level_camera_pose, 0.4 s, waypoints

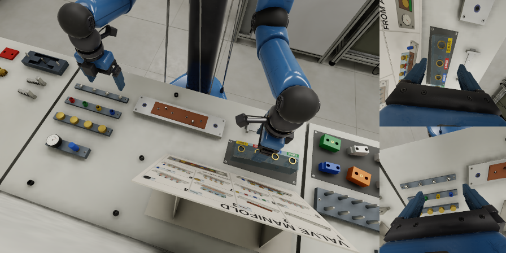R -251 578 443, 0 100 0, 95 0 -31, 94. L 224 585 230, -1 100 0, 30 0 95, 76. Base. Camera 1534, 3 90 44, 100 -3 0
R437645361500600500595500469094 L556646307499600500530500595076 B500500500

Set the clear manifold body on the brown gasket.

L564646303500600500530500595076
